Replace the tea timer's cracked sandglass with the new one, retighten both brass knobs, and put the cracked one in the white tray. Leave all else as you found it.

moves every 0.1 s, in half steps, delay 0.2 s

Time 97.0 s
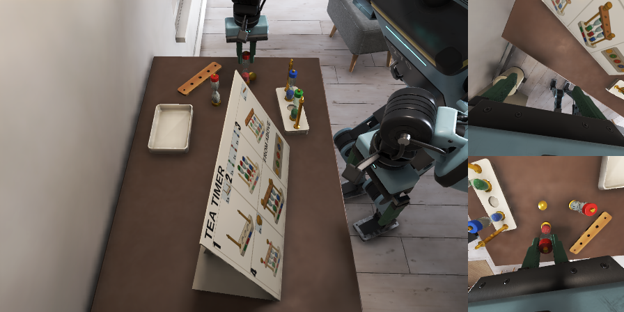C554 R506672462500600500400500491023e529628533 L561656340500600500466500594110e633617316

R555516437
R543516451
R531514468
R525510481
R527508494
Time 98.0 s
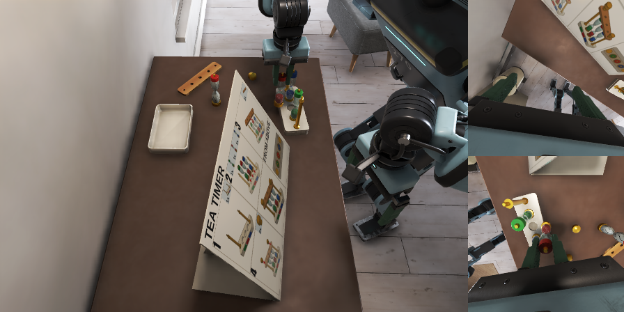C554 R531674441500600500400500491023e527627517 L561656340500600500466500594110e633618316

hold
hold
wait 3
R516504500
R532510502
R534516502e500500500
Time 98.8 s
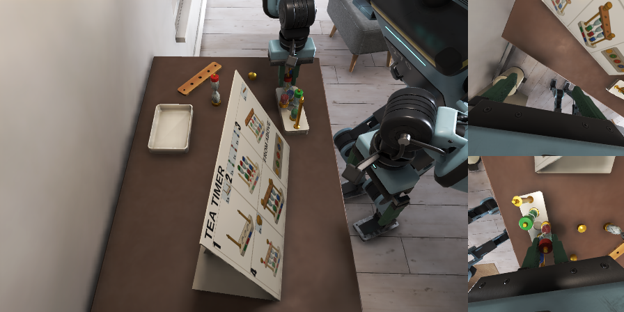C554 R534674441500600501400500491023e527627517 L561656340500600500466500594110e633618316

R524516501e500498502
R512510502
hold
hold
R500500500
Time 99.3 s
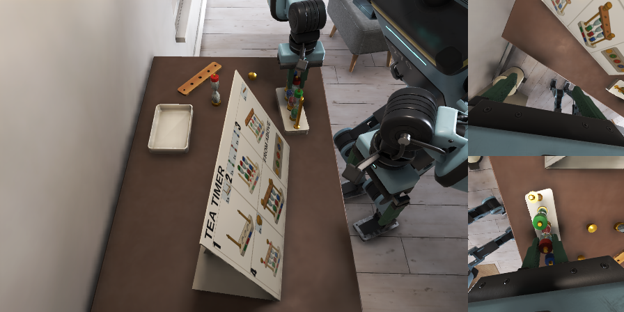C554 R540678441500600500400500491023e527627517 L561656340500600500466500594110e633617316

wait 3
R500502498
R500506498
R500508498
R500508500
R500508500
R500508500
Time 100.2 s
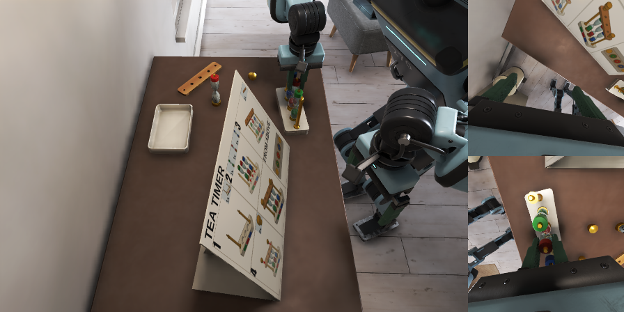C554 R540679441500600501400500491023e527628517 L561656340500600500466500594110e633617316

R500506500
R500500500
hold
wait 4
R500500500500500500519
hold
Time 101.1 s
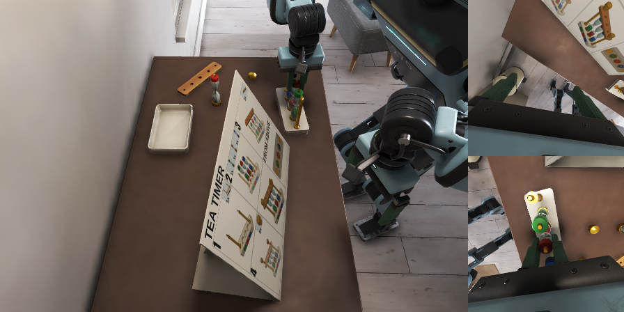C554 R540680441500600501400500491023e527628517 L561656340500600500466500594110e633617316

hold
R500498500
R500484500
R500468500
R497448504
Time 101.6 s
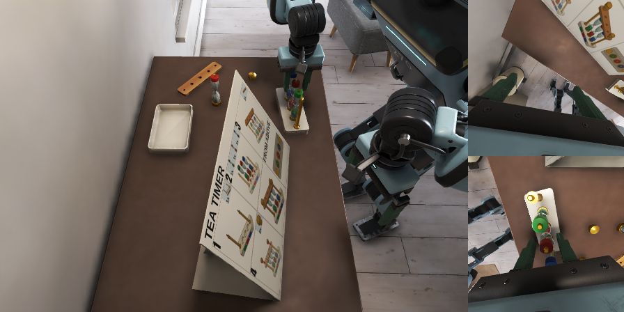C554 R540680441500600501400500491042e527628517 L561656340500600500466500594110e633617316

R490436511502498500500
R471438536506492501500
R451454564512486504500
R439480583514480504500e511488556
R436508584516478504500e514484558
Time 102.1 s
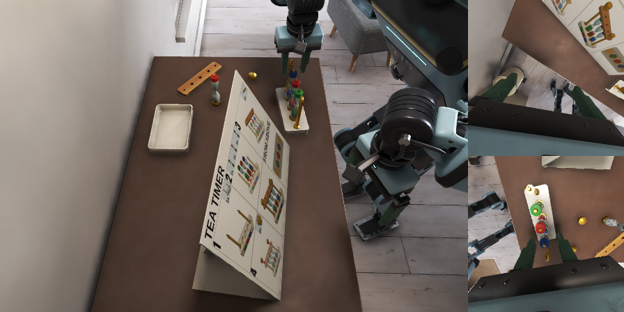C554 R536665447499600503401500487042e528622519 L561656339500600500466500594110e633617316

R444542575516478504500e511498552
R451568564516480504500
R458584557516480504500
R461586551516480504500
R468576542514484504500
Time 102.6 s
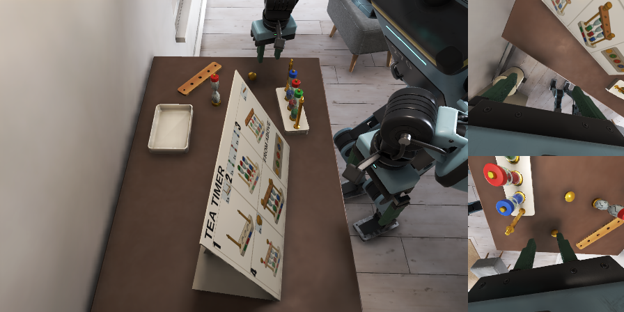C554 R521674466494598516405499468042e530622533 L561656339500600500466500594110e633617316

R475560533510488503500
R483540524506490503500
R488524515504494503500
hold
hold
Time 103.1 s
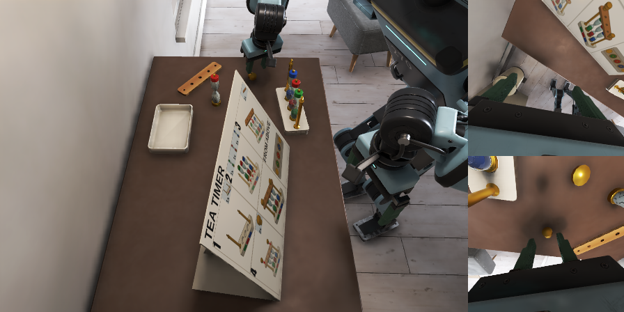C554 R514691476488596524410500456042e530631538 L561656340500600500466500594110e633617316

R500500500
hold
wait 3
R497514504
R495528507
R495536509
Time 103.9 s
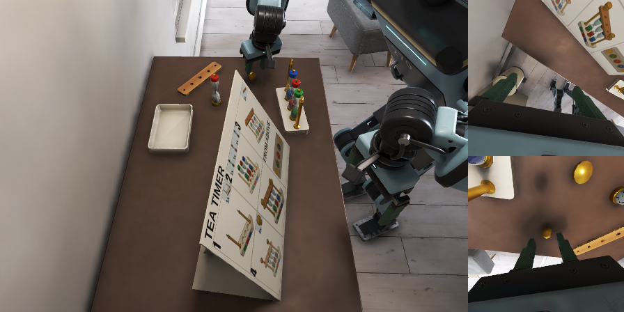C554 R513692476488596525410500456042e530632539 L561656340500600500466500594110e633617316

R495536509e501508506
R495536509
R495532509
R497520506
R500506502500500500474
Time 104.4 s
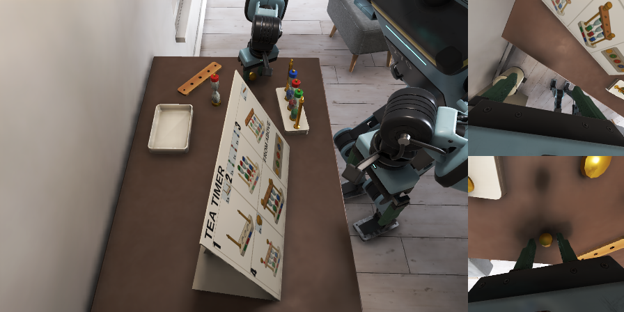C554 R512700478488596525410500456042e530635540 L561656340500600500466500594110e633617316

hold
hold
hold
hold
hold
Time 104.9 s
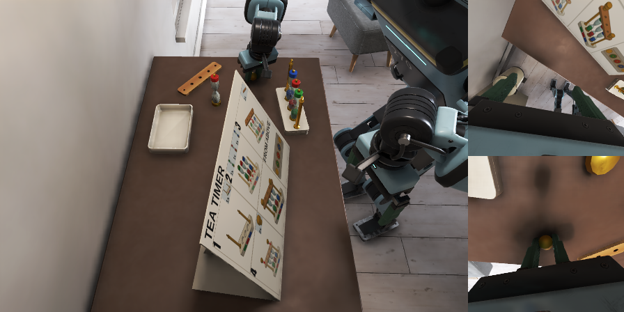C554 R512703479488596525410500456025e530636540 L561656340500600500466500594110e633617316

R500496500492500497500
R500492498485500492500
R500488498475500489500
R500488498470500486500
R502490498466500483500
R502492498466500481500
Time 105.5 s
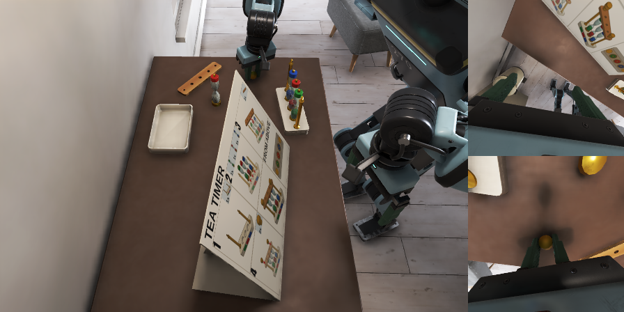C554 R512701479494599512410500456025e532637545 L561656339500600500466500594110e633617316

R500494498466500483500
R500494498466502483500
R502496498466502483500
R503498496466500483500
R501500496464500483500
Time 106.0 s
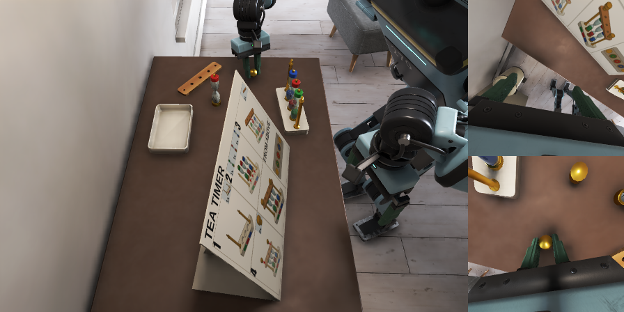C554 R512699478510598480410500456025e539641558 L561656340500600500466500594110e633617316

R500500498464500483500
R500500498466500483500
R502500498466500483500
R502502498466500483500e514512516
R500504500466500483500
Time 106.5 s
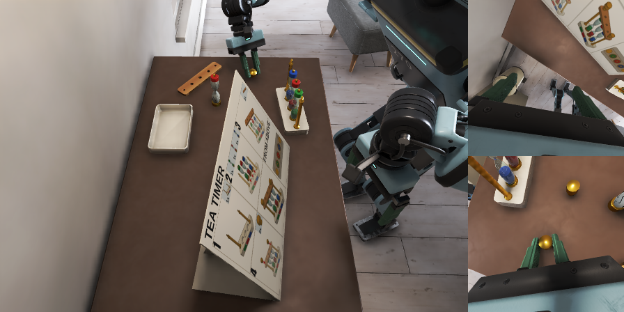C554 R512699477525584451410500456025e544646565 L561656340500600500466500594110e633617316

R500504498472500486500
R500502498477500489500
R502502500485500492500
R502500500491500495500
R500500500
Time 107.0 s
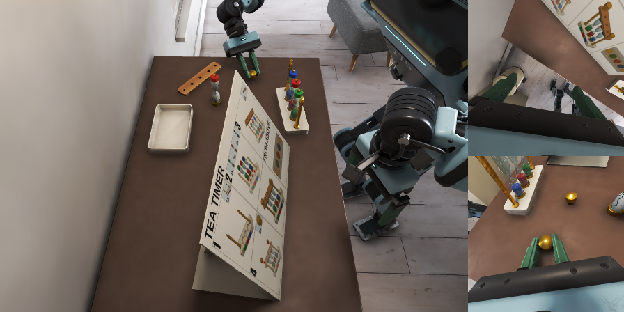C554 R512699477534566433410500456025e547651568 L561656340500600500466500594110e633618316

hold
hold
hold
R502504500
R502506500
R500508500
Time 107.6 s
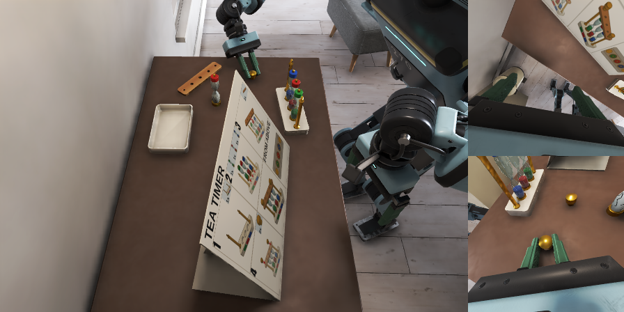C554 R513699477535562430410501456025e548652569 L561656340500600500466500594110e633618316

R500508500
R500508500
R500500500
hold
hold
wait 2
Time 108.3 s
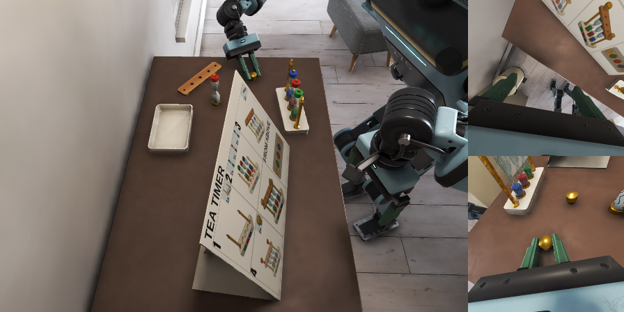C554 R513701477535562430410501455025e548652568 L561656340500600500466500594110e633618316

hold
R500500500500500500519
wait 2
R500496500
R500478500
R496460499500502500514
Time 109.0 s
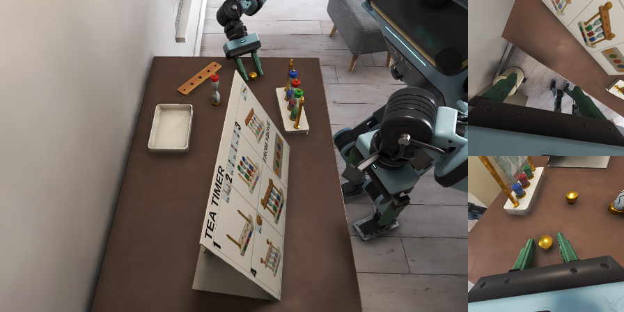C554 R513701477535562430410501455044e548652568 L561656340500600500466500594110e633618316

R484456500506510503500
R472464498513518506500
R462478499519526507500
R456490500523530507500
R452496500525532507500
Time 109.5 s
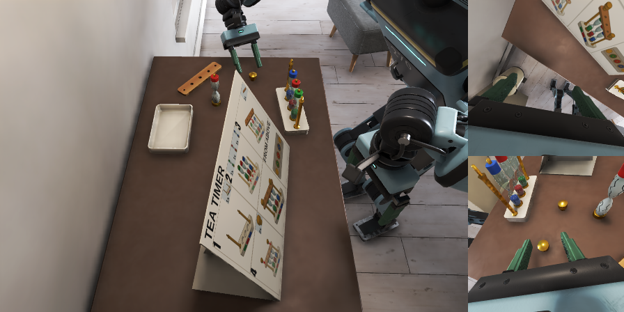C554 R509692477527567431407501464058e548649569 L561656340500600500466500594110e633618316

R450496499526534505500
R449498501528534504500
R451498504528534502500
R451502504528536500500e472474466
R451504506529536498500e471474462
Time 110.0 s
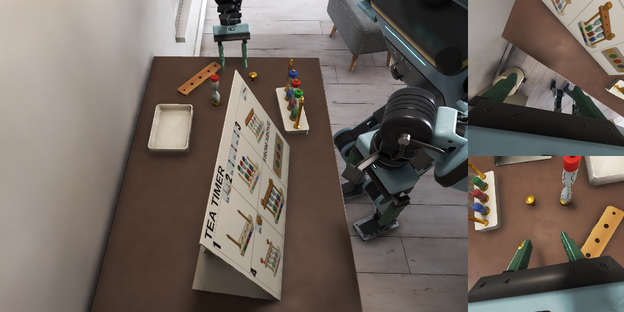C554 R496691477505583445400501494058e545644566 L561656340500600500466500594110e633618316

R451504506529536498500e470476456
R451508506529536496500
R451510504529538494500
R453516504529538492500
R453514504530538490500
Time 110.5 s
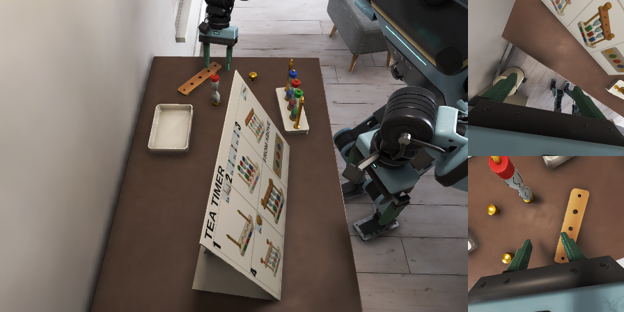C554 R482692478493595469404502528058e537638555 L561656340500600500466500594110e633617316

R455514506528538488500
R461512505524532489500
R471512504519526490500
R482508502513518494500
R490504501507510495500
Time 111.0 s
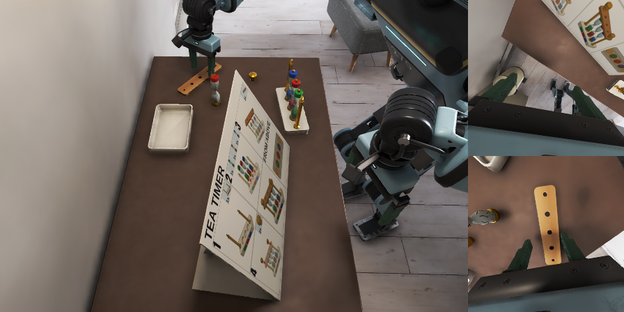C554 R472695479496600493417501556058e529636536 L561656339500600500466500594110e633617316

R496502499502504498500
R498500500502502500500
hold
hold
hold
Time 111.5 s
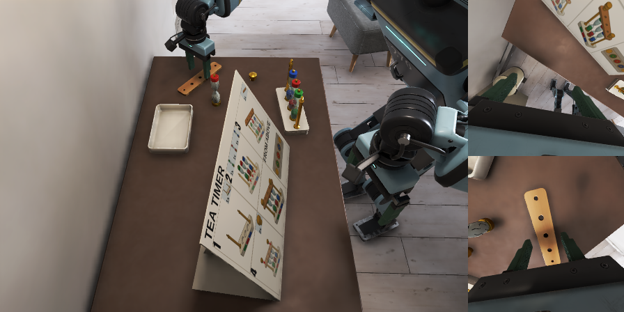C554 R469697479500600500423500564058e527636529 L561656340500600500466500594110e633617316

R500514500
R500528500
R502534502
R502528500
R500516500
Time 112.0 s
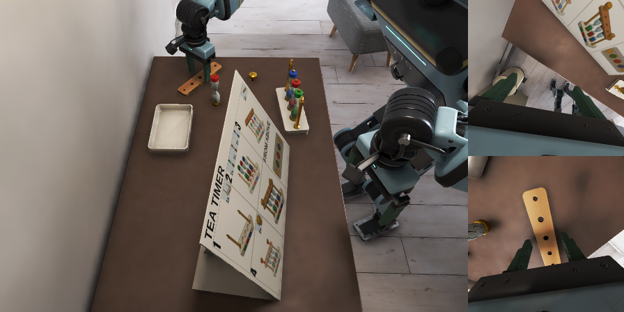C554 R469700479500600500423500564058e527638529 L561656340500600500466500594110e633617316

R500506500500500500475
R500500500
hold
hold
R500470500500498500500
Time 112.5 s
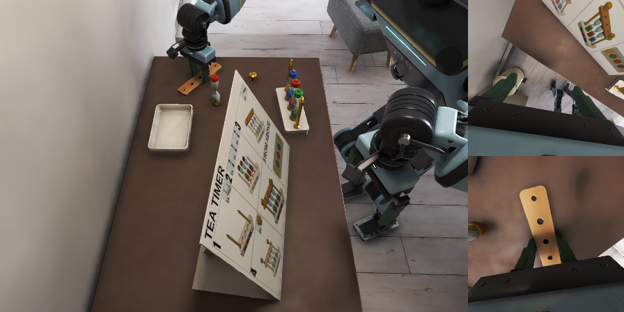C554 R469703479500600500423500564039e527639529 L561656339500600500466500594110e633617316

R500440500500494500500
R498414500500486500500
R500406500500480500500
R507400495500478500500e504450499
R516404488500476500500e506452497
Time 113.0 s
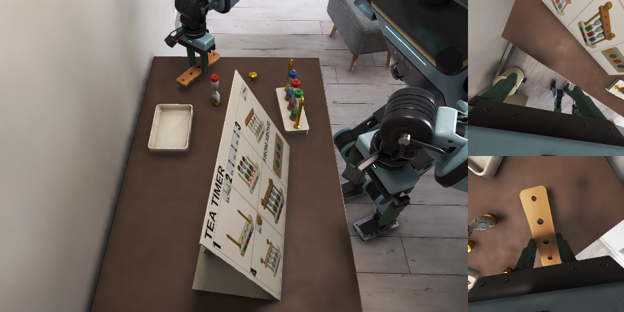C554 R469690479500600500419500558039e527635530 L561656340500600500466500594110e633617316

R536418474500474500500e508456501
R555436463500472498500
R571460455500474498500
R579478450500476500500
R584490447500478500500
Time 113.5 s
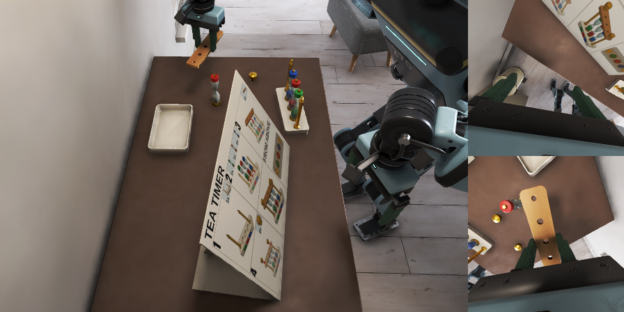C554 R478668473500600500407500537039e529623530 L561656340500600500466500594110e633617316

R584492445498478498500
R584492445498478498500
R582492444500478498500
R584494445500480498500
R584492445500480500500e500482472
